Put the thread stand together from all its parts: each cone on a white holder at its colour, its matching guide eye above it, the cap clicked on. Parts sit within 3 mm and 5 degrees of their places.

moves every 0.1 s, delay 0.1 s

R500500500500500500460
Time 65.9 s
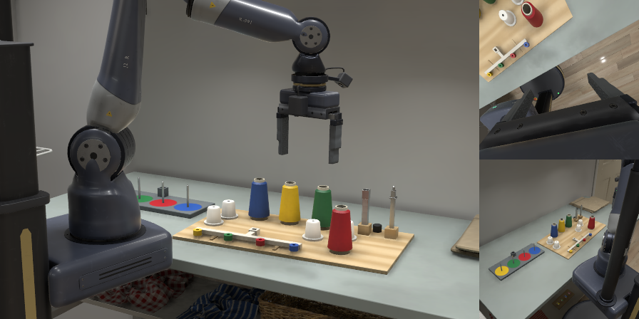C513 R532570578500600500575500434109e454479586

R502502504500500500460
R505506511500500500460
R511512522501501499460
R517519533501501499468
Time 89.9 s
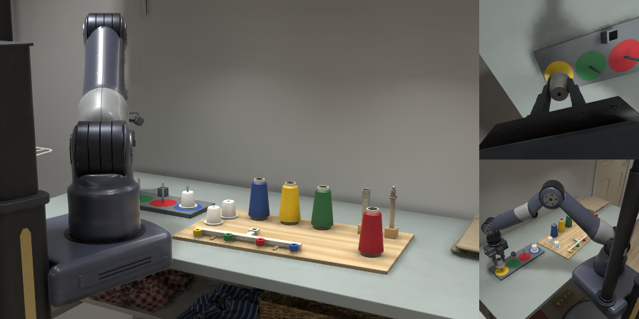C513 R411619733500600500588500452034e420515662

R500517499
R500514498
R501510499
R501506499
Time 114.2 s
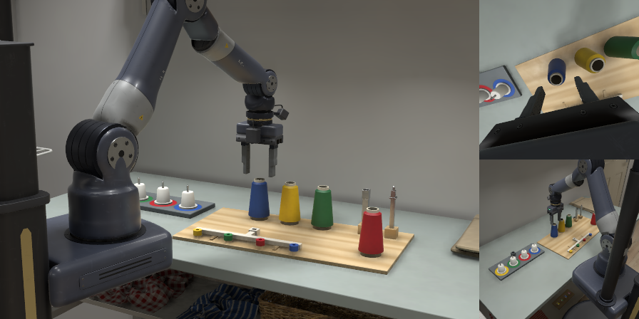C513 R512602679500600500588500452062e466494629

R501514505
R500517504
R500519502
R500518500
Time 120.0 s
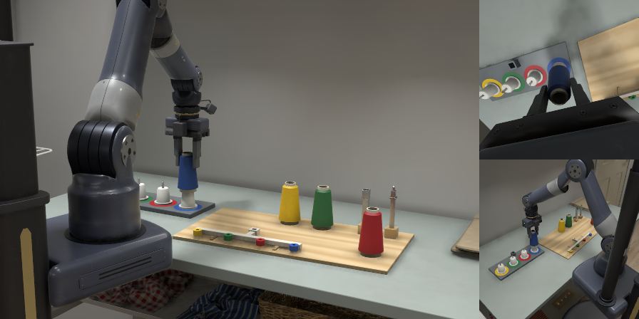C513 R465605702500600500588500452044e446494640

R500516499
R500512499
R500508499
R500504499
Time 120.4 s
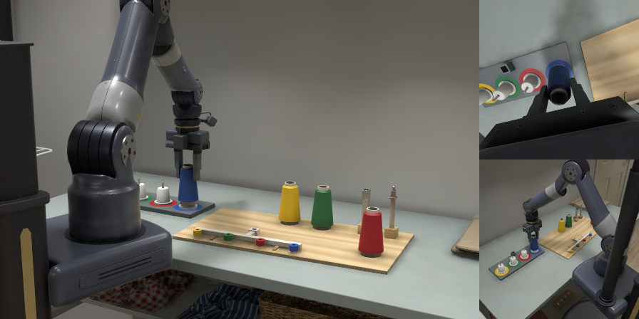C513 R465612703500600500588500452044e447496643

hold
hold
R500499499500500500519
hold
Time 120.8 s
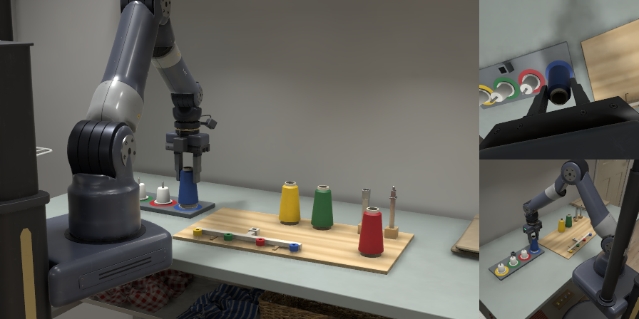C513 R465612703500600500588500452046e447496643

hold
hold
hold
hold
R500490499
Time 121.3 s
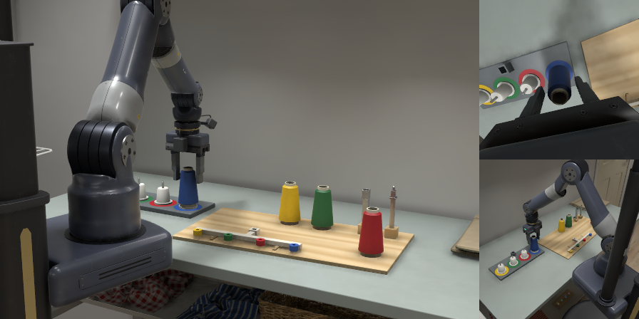C513 R465612703500600500588500452063e447496643

R501479499
R503469498
R508467495
R523471488
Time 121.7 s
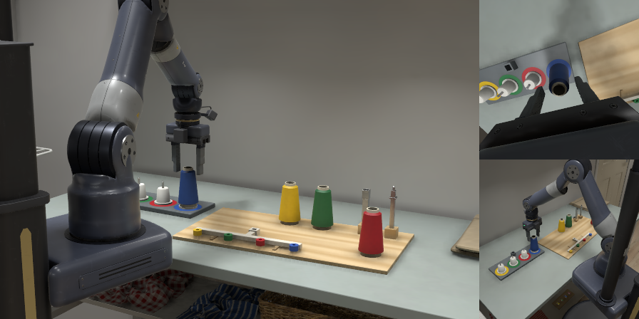C513 R466603702500600500588500452063e446492637

R538479481
R547488477
R549495475
R550499475
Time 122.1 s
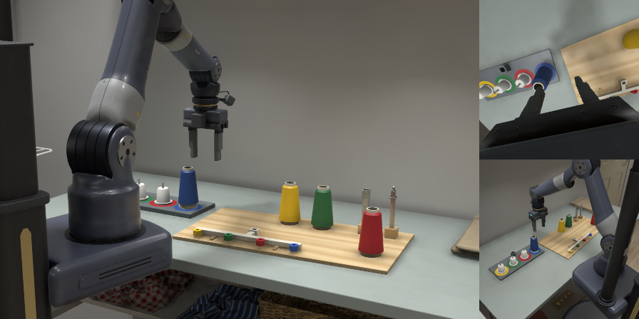C513 R486595693500600500588500452063e452490630

R550500476
R550500476
R550501475
R549501476
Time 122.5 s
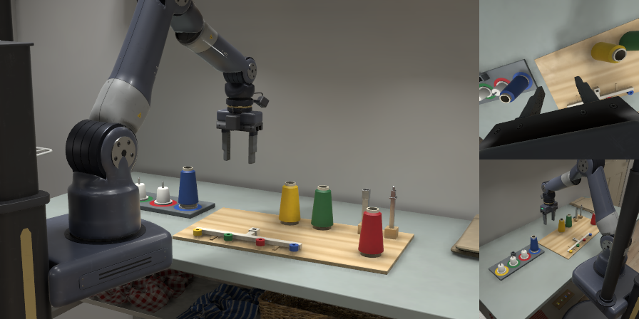C513 R508595683500600500588500452063e462491627

R550501476
R549501476
R550501476
R549502476
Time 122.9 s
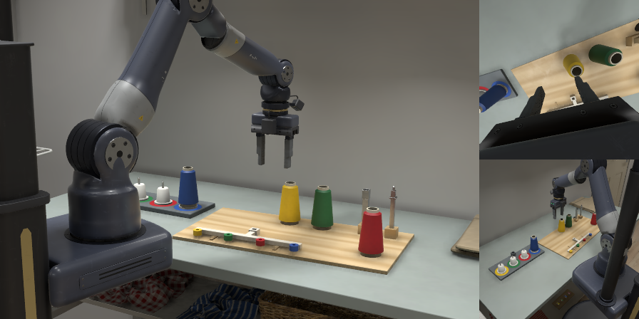C513 R527596673500600500588500452063e473496625

R548505476
R542508479
R535510483
R522511489
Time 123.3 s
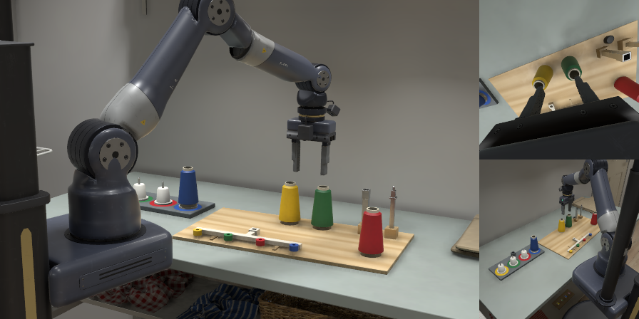C513 R547599664500600500588500452063e485503623

R510510495
R503505498
R500501499500501500500
hold
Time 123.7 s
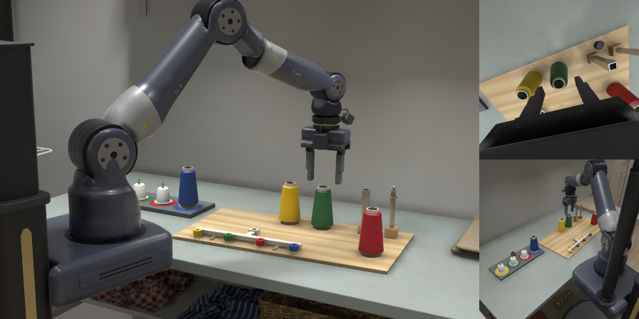C513 R552602662500600500588500452063e487505623

hold
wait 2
R498499500
hold
hold
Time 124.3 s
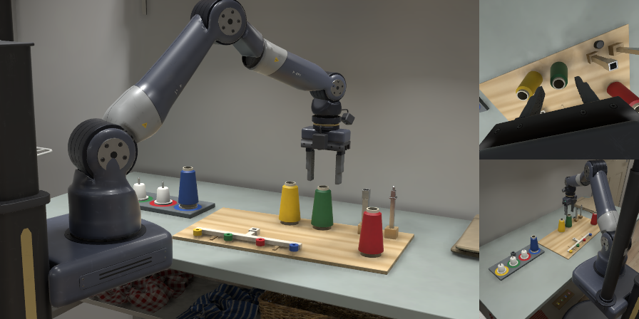C513 R551602662500600500587500451063e487505623

hold
R499504499
R499509499
R499515499
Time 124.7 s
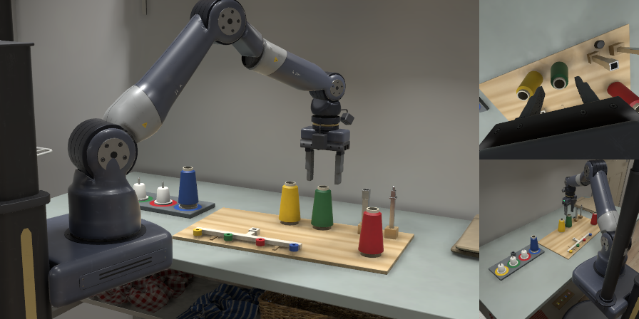C513 R551604662500600500587500451063e487506623

R499518499
R499519499
R500517499
R500512499
